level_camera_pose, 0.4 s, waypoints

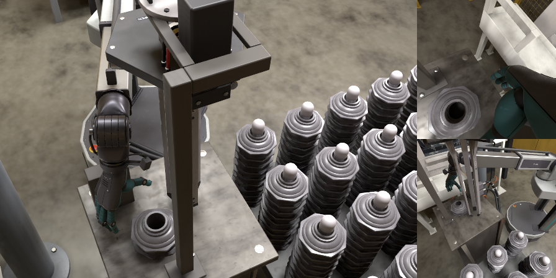R -169 1003 623, 38 91 19, -56 39 -73, 93, tips 14 -22 116, 21 116 111, 4 118 115, -12 118 111, -29 112 90. Camera 1161, 1 77 64, 100 -2 0
R458751406538591519444539427093t500500500i500500500m500500500r500500500l500500500

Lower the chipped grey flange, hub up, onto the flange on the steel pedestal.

R449749409538591520445539426093t501500500r500501499
